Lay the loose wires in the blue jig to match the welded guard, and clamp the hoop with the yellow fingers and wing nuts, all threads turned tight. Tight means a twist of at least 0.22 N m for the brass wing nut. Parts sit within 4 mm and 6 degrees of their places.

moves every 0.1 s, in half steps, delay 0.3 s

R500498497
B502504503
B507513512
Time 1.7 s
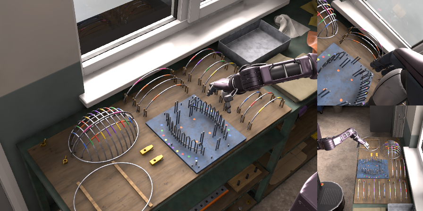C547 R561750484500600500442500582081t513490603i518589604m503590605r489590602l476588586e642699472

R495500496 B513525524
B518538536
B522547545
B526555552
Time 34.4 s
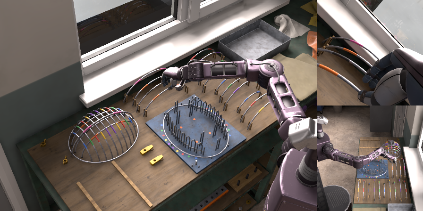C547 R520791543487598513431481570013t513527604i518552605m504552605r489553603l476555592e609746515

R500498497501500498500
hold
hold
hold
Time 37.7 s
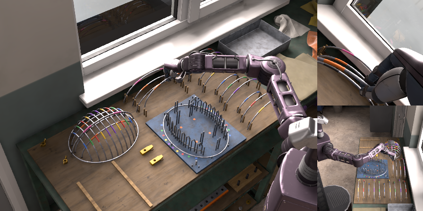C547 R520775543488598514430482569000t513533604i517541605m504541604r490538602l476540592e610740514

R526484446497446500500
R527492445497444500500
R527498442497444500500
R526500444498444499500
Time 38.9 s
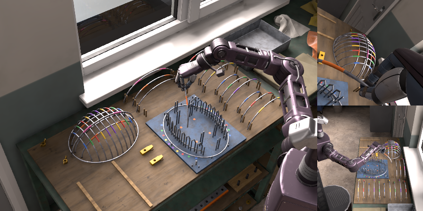C547 R534764513485599494405484475000t513532605i517541605m504541604r490538602l476540592e625742515

R522532448497448497500
R520564454498454499500
R513592469498472499500
R507600485498488499500
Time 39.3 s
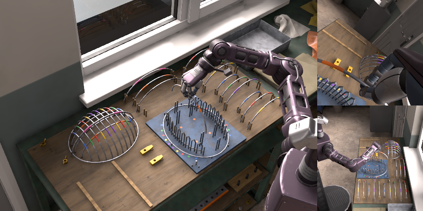C547 R539766502490599488420485441000t513533605i517541605m504541604r490538602l476540592e624743515

R501584496
R501562498
R500530497
R500510497
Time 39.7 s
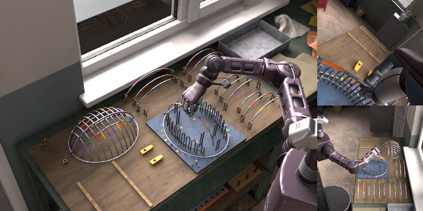C547 R541785498492599486429484432000t513532605i517541605m504541604r490538602l476540592e625748515

hold
hold
R501498498
R501500498502502501500
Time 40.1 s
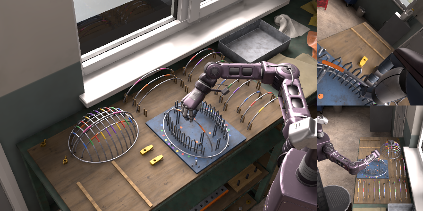C547 R541789498492599486429484432000t513533605i517541605m504541604r490538602l476540592e625749515

R500500500503506500500
R500506500503508500500
R498512499
R500518497
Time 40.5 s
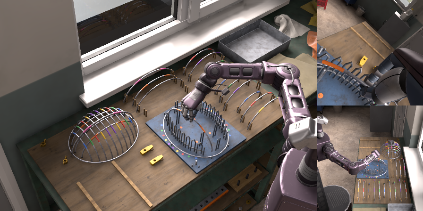C547 R541789499492599487427485433000t513533605i517541605m504541604r490538602l476540592e625749515

R500518497
R500512497
hold
hold
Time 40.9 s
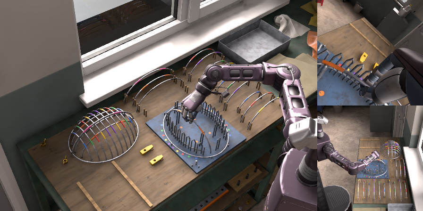C547 R541792499491599487426485434000t513533605i517541605m504541604r490538602l476540592e626750515

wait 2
Re501494498
R500502497
hold
Rt502508498i500496499
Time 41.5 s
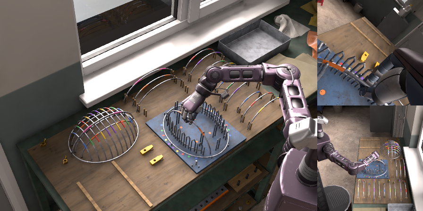C547 R541793499491599488426485434000t513533605i517541605m504541604r490538602l476540592e626750515

Rt500508498
hold
hold
Rt501503499i500498499
Rt501500500i499500500
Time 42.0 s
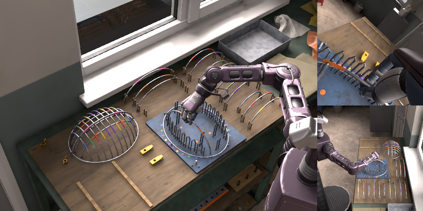C547 R541793499491599488426485434000t512534605i518542605m504541604r490538602l476540592e625750515

Rt500498500i500502500m500502500r500502500l499502500
Rt500496500i500504500m500505500r500505500l500504500
Rt500491499i500510500m500509500r500512501l500512500
Rt500495500i500511501m500508501r500510500l500513500
Rt500497500i500508500m500506501r500508500l500508500
Ri500503499r500505500l501504500
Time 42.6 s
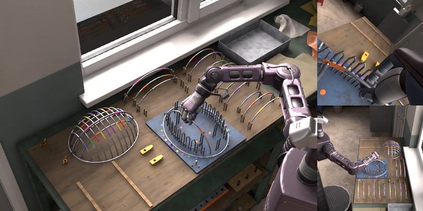C547 R541793499491599488426485434004t512529605i517545606m504546604r490543602l476545592e625750515

Rl501502500
hold
hold
R500498497
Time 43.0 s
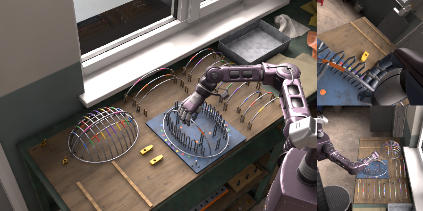C547 R541793499491599488426485434013t512526605i517552605m504552605r490552602l477554592e625750515

hold
R500496497
R503486500
R507464504
R503444513500506500500
R492432525500520500500
R481444539502534501500
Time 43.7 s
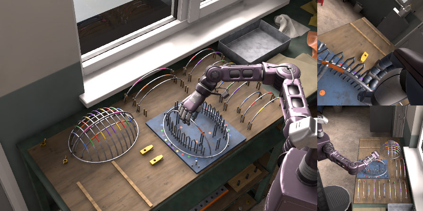C547 R541790499491599488426485434014t512526605i517552605m504552605r490553602l477555592e626749515

R471470551502546501500
R467492559502554501500
R465500562502556501500
R466500563503556503500
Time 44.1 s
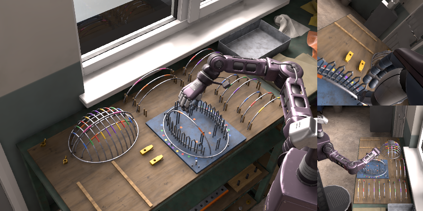C547 R538780507489599490414485451014t512526605i517552605m504552605r490553602l477555592e627747515

R465500562503556503500e488488498
R465500562503556503500
R465500562503558503500
R465500562504558501500
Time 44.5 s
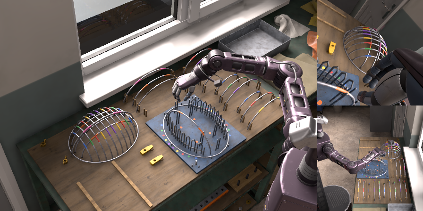C547 R531780520485599496402485486014t512526605i517552605m504552605r490553602l477555592e625746515

R463500560504556501500
R462500562503556503500
R465502562502556501500
R465502562502556501500
